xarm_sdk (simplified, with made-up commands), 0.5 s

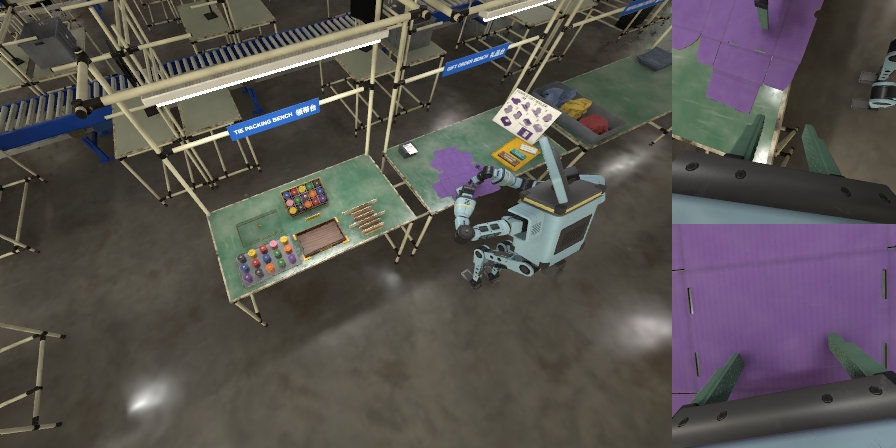R 573 17 818, 32 1 -95, 2 -100 0, 110. L 434 300 961, 29 -34 -89, -95 -1 -30, 50. Base. Camera -251 1540 2548, 48 -20 -85, -43 -90 -4
right.set_servo_cartesian([573.0, 17.4, 817.6, -180.0, -18.6, 1.3])
right.set_gripper_position(849)
left.set_servo_cartesian([433.9, 300.5, 960.7, -161.3, -19.2, -95.6])
left.set_gripper_position(386)
base.move(0.0, 0.0, 0.0)

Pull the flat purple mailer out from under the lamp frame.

right.set_servo_cartesian([573.0, 16.9, 811.8, -179.9, -17.8, 1.2])
left.set_servo_cartesian([436.3, 300.1, 959.8, -161.5, -19.2, -95.6])
base.move(-15.6, 0.9, 0.0)
